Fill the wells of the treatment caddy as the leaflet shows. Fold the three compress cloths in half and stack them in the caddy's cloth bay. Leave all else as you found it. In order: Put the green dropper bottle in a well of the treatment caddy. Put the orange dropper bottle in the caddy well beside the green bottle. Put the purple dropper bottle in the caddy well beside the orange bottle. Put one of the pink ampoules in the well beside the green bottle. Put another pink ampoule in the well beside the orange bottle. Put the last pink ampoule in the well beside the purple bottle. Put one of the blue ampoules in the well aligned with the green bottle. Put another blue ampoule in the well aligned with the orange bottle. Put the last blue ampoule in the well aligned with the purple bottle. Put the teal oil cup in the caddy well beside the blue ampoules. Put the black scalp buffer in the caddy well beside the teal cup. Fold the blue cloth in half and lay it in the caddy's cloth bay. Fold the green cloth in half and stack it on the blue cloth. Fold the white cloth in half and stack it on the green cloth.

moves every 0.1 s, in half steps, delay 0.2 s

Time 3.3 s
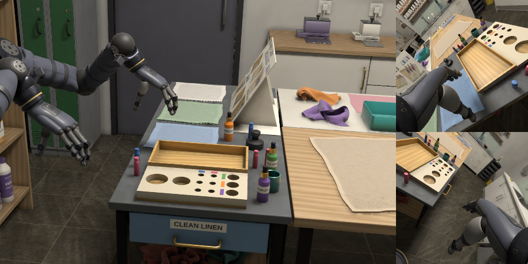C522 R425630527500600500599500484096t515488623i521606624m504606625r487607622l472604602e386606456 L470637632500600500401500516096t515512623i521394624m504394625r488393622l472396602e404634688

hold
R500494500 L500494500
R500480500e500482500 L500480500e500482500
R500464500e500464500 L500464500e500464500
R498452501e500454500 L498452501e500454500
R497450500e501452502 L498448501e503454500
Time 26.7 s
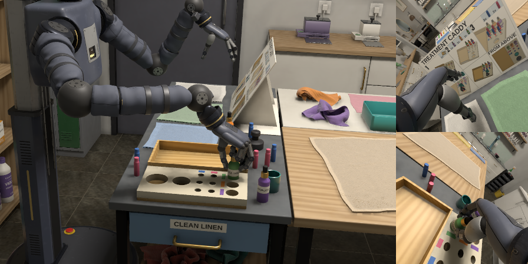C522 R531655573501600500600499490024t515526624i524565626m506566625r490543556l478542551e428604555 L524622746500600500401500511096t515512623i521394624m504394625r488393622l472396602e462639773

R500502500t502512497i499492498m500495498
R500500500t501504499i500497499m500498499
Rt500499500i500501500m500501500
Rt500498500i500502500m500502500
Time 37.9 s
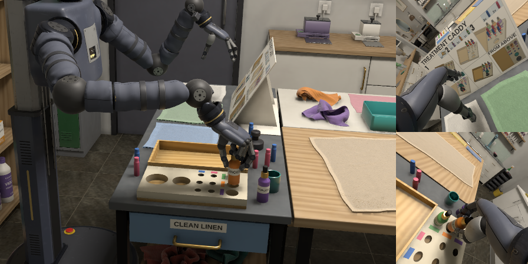C522 R530649562500600500599500490024t515527624i524566625m506567625r490543556l478541551e426601553 L524622746500600500401500511096t515512623i521394624m504394625r488393622l472396602e462639773

hold
R498500501
R497504503
R497508500
R499508498
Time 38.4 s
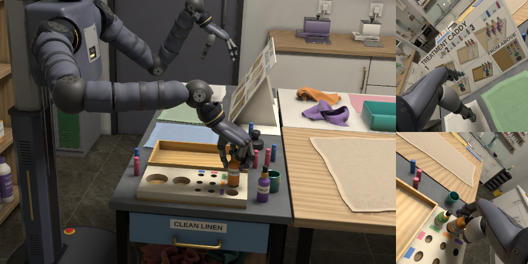C522 R529649562500600500599500490024t515527624i524566625m506567625r490543556l478541551e426601553 L524622746500600500401500511096t515512623i521394624m504394625r487393622l472396602e462639773

R500510500
R498514501
R498514501
R500514500
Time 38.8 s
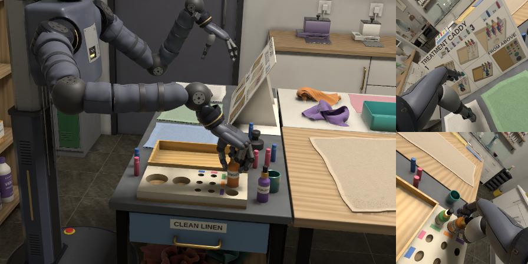C522 R529651562500600500599500490024t515527624i524566625m506567625r490543556l478541551e425602553 L524622746500600500401500511096t515512623i521394624m504394625r488393622l472396602e462639773

R500512500
R500512500
R500508500
hold
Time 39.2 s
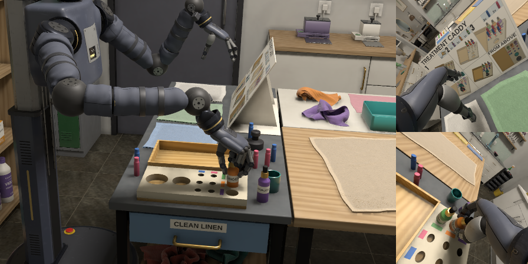C522 R529655562500600500599500490024t515527624i524566625m506567625r490543556l478541551e425603553 L524622746500600500401500511096t515512623i521394624m504394625r487393622l472396602e462639773

hold
Rt500512496i499493498m500494498
Rt500504499i500498499m500498499
Rt500499500i500501500m500501500
Rt500498500i500503500m500502500
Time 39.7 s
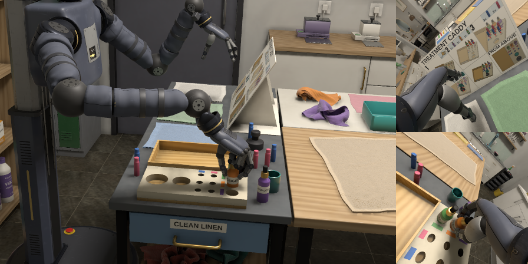C522 R529655562500600500599500490025t515527624i524566625m506567625r490543556l478541551e426603553 L524622746500600500401500511096t515512623i521394624m504394625r488393622l472396602e462639773

Rt500497500i500503500m500503500
Rt500496500i500504500m500504500
Rt500491500i500509500m500509500r500498504l500500503
Rm500507500r500499503l500499503
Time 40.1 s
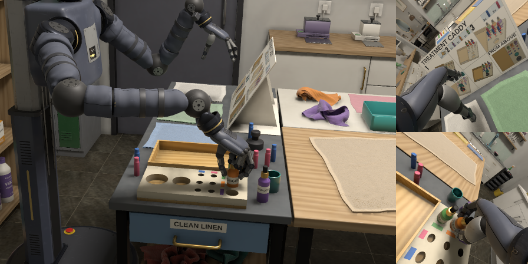C522 R529655562500600500599500490031t515524624i524569625m506570625r490543556l478541551e425603553 L524622746500600500401500511096t515512623i521394624m504394625r487393622l472396602e462639773

Rt500495500r500498507l501498506
Rr500500504l500499503
Rr500500504l500500503
Rr500500502l500500502
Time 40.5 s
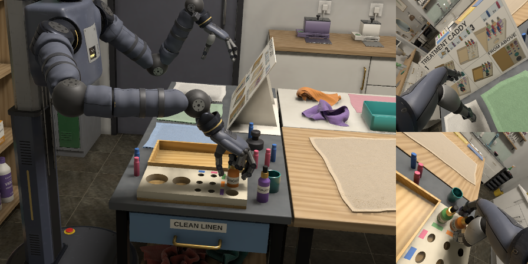C522 R529655562500600500599500490046t515516624i524577625m506577625r490541562l479540556e425603553 L524622746500600500401500511096t515512623i521394624m504394625r487393622l472396602e462639773

Rr500500502
Rl500500502
Rr500499501
R500498500r500499501l501500501
R500490500
R498480501l501499500
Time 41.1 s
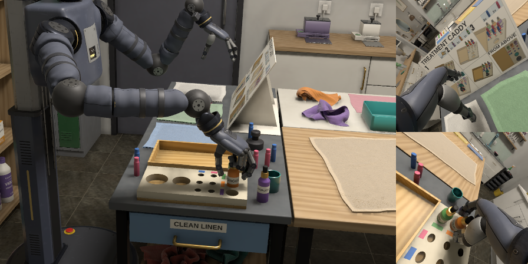C522 R529655562500600500599500490047t515516624i524578625m506578625r490541565l478540559e425603553 L524622746500600500401500511096t515512623i521394624m504394625r488393622l472396602e462639773

R498466501
R500454500
R500438500
R503430500t500498500i499503500m500503500
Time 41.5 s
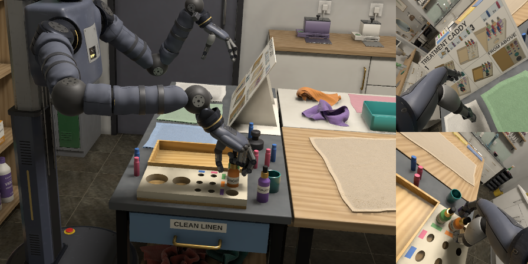C522 R529650562500600500599500490047t515516624i524578625m506578625r490540566l479539559e425601553 L524622746500600500401500511096t515512623i521394624m504394625r487393622l472396602e462639773

R519432495
R537444488t500498500
R557468481e557486525
R572490477
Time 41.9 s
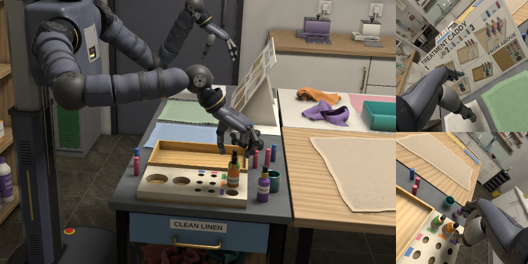C522 R531636561500600500599500490051t515514624i523580625m506580625r490540566l479539559e430598554 L524622746500600500401500511096t515512623i521394624m504394625r487393622l472396602e462639773

R572510477
R562526478
R539544484
R518558493
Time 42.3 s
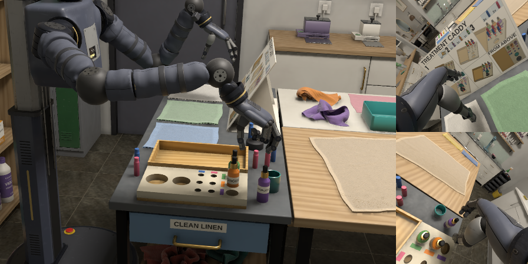C522 R546635557500600501600500490052t515514624i523580625m506580625r490540566l479539559e444597562 L524622746500600500401500511096t515512623i521394624m504394625r488393622l472396602e462639773

R503566497
R502566499
R500560500
R500550500
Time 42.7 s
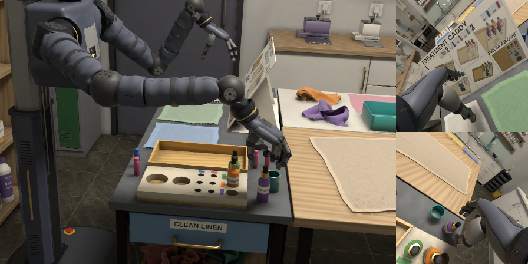C522 R549647555500600500599500490052t515514624i523580625m506580625r490540566l479539559e446602565 L524622746500600500401500511096t515512623i521394624m504394625r488393622l472396602e462639773

R500536500
R500524500
hold
hold
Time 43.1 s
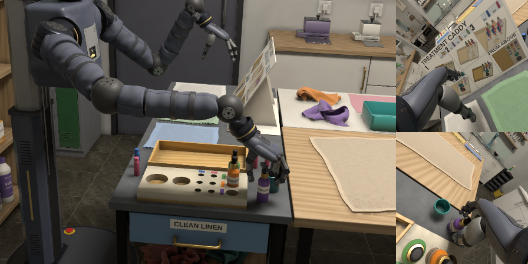C522 R549657555500600500599500490052t515514624i523580625m506580625r490540566l479539559e447606567 L524622746500600500401500511096t515512623i521394624m504394625r487393622l472396602e462639773

R498500501
hold
Rt500505500i500496500m500496500
Rt500506500i500495500m500495500
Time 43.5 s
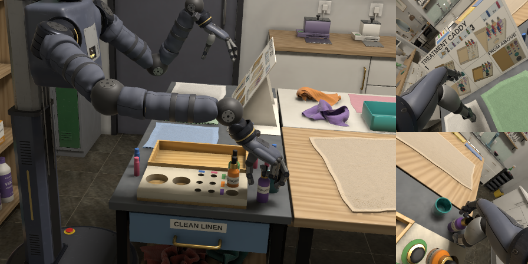C522 R549658555500600500599500490052t515514624i523580625m506580625r490540566l479539559e446606566 L524622746500600500401500511096t515512623i521394624m504394625r487393622l472396602e462639773

Rm500495500
Rt500504500i500496500m500495500
Rt500504500i500496500m500495500
Ri500496500m500495500
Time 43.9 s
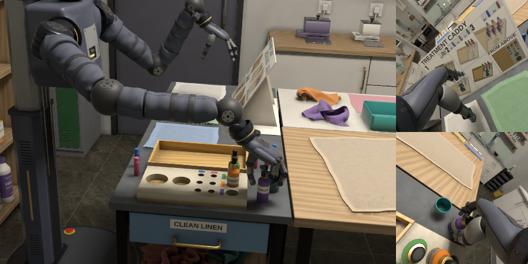C522 R549658555500600500599500490040t515519624i523575625m506574625r490540566l479539559e446606566 L524622746500600500401500511096t515512623i521394624m504394625r488393622l472396602e462639773

Rt500504500i500496500m500495500
Rt500504500i500496500m500495500
Rt500504500i500496500m500495500
Rt500504500i500496500m500495500
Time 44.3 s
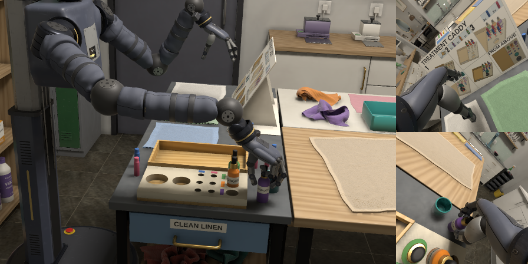C522 R549658555500600500599500490030t515524624i523570625m506568625r490540566l479539559e446606566 L524622746500600500401500511096t515512623i521394624m504394625r488393622l472396602e462639773

Rt500499500i500496500m501500500
Ri500496500
R500500500t500506499i500499500m500497499
Rt501514497i500498499m499493498r500500498l500501498
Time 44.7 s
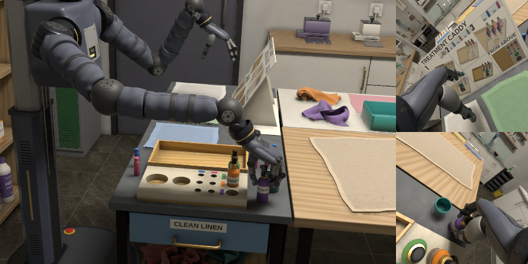C522 R549658555500600500599500490028t515523625i523566625m507567626r490540566l479539559e446606566 L524622746500600500401500511096t515512623i521394624m504394625r487393622l472396602e462639773

Rt501515497i500497499m499493498r500500497l500500497
Ri499495499r500500497l501500497
Rm500492497r500500497l501500497
Ri499494498r500500497
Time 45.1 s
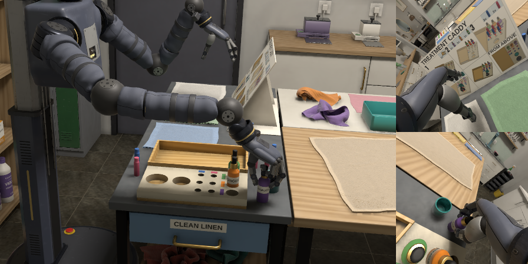C522 R549658555500600500599500490025t515527624i524567625m506566626r490540563l479539557e446606566 L524622746500600500401500511096t515512623i521394624m504394625r488393622l472396602e462639773

Rt501513497r500500497l500500498
R500498500r500500497l500500498
R500490500t501514496m500492497l500500498
R500482500r500501498l500501498
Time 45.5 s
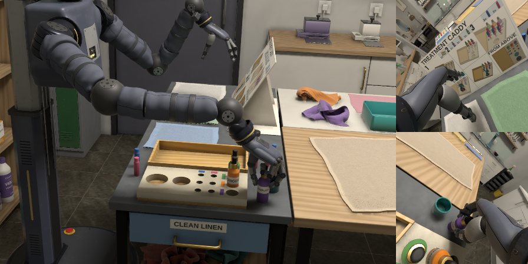C522 R549658555500600500599500490025t515526624i524566625m506566625r490540559l479539554e446606566 L524622746500600500401500511096t515512623i521394624m504394625r487393622l472396602e462639773

R500468500t501515496i499494499m500491497
R497456500l500501499e500476490
R493446495t501517495i499493498r499501499l500501499
R484448487i499492498m500490497
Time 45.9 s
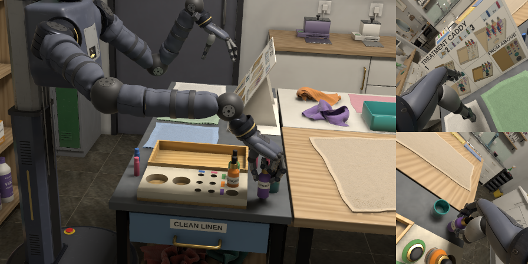C522 R549652555500600500599500490025t515527624i523566625m506566626r491541557l479540552e446603565 L524622746500600500401500511096t515512623i521394624m504394625r487393622l472396602e462639773

R469464479r499501499l500501499
R456480472m499490496r500502499
R445494478
R440500487
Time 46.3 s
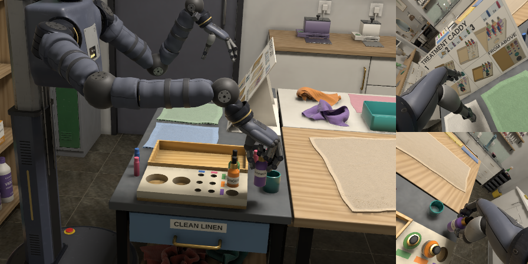C522 R543644551500600500599500490024t515527624i524566625m507566626r490542556l478542551e440600560 L524622746500600500401500511096t515512623i521394624m504394625r488393622l472396602e462639773

R440502500
R447504508
R461512509
R477520506
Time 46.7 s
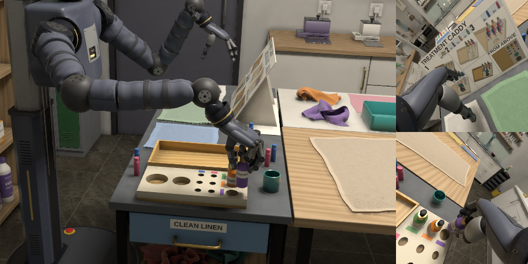C522 R531644550501600499599499490024t515527624i524566625m506566625r490543556l478542551e427600553 L524622746500600500401500511096t515512623i521394624m504394625r488393622l472396602e462639773

R490522503
R497518500
R499510498
hold
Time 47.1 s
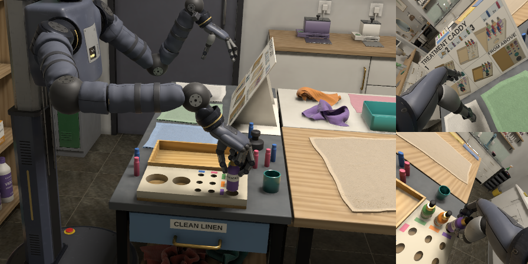C522 R528648551500600500599500490024t515527624i524566625m506566625r490543556l478542551e424601552 L524622746500600500401500511096t515512623i521394624m504394625r488393622l472396602e462639773

hold
R501502502
R501504502
R500508500
R500508500t500517496
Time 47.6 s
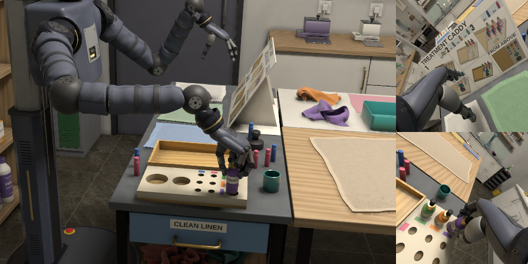C522 R528649551500600500599500490024t515527624i524566625m506566625r490543556l478542551e424602552 L524622746500600500401500511096t515512623i521394624m504394625r488393622l472396602e462639773

R500510500
R500512500
R500514500
R498514501
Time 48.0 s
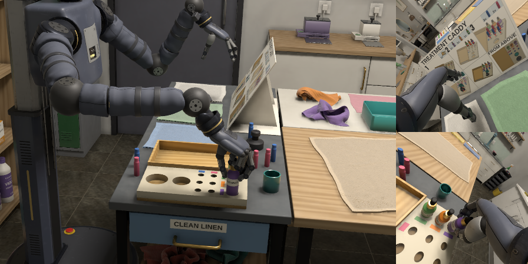C522 R528651551500600500599500490024t515526625i524566625m506566625r490543556l478542551e424602552 L524622746500600500401500511096t515512623i521394624m504394625r487393622l472396602e462639773

R498514501
R500512500
R500506500
hold
